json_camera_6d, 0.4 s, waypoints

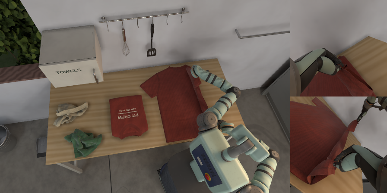R 513 207 1518, 0 47 88, -16 -87 46, 0, tips 14 37 103, 17 48 105, 3 44 103. L 417 -198 1639, 30 39 87, 20 87 -46, 0, tips 9 -43 100, 17 -44 104, 1 -50 106. Base. Camera 2335, 0 -46 -89
{"right": {"position": [0.513, 0.207, 1.518], "rotation": [-0.988, 0.137, -0.074, -0.156, -0.874, 0.461], "gripper": 0.000, "thumb": [0.014, 0.037, 0.103], "index": [0.017, 0.048, 0.105], "middle": [0.003, 0.044, 0.103]}, "left": {"position": [0.417, -0.198, 1.639], "rotation": [0.934, -0.308, -0.182, 0.196, 0.867, -0.459], "gripper": 0.000, "thumb": [0.009, -0.043, 0.100], "index": [0.017, -0.044, 0.104], "middle": [0.001, -0.050, 0.106]}, "base": [0.000, 0.000, 0.000]}

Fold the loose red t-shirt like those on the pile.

{"right": {"position": [0.517, 0.206, 1.519], "rotation": [-0.988, 0.137, -0.074, -0.156, -0.873, 0.461], "gripper": 0.000, "thumb": [0.017, 0.066, 0.085], "index": [0.016, 0.025, 0.093], "middle": [0.004, 0.037, 0.099]}, "left": {"position": [0.421, -0.198, 1.639], "rotation": [0.936, -0.300, -0.184, 0.188, 0.868, -0.459], "gripper": 0.000, "thumb": [0.017, -0.066, 0.085], "index": [0.017, -0.027, 0.094], "middle": [0.004, -0.036, 0.099]}, "base": [-0.003, 0.001, 0.000]}
